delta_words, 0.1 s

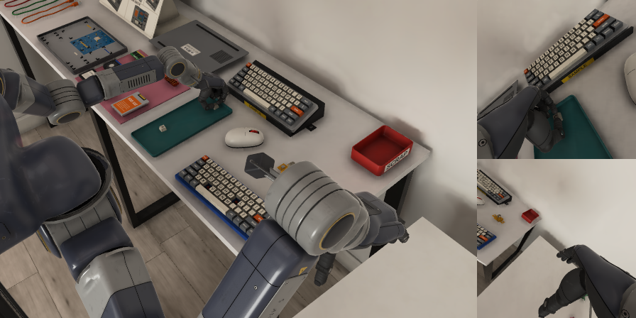R 124 554 364, 0 100 0, 74 0 67, 96, tips 15 -12 123, 21 106 124, 4 106 125, -13 107 122, -28 104 102. L -118 913 1134, 0 100 0, -76 0 -65, 3, tips 18 -33 106, 18 -59 108, 7 -44 70, -9 -40 62, -21 -40 56. Base. Camera 920, -4 71 70, 100 5 0

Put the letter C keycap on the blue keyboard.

R right 0 tipaway 0 L away 1 close 3t500494497i501507497m500500497r499500497l500500498
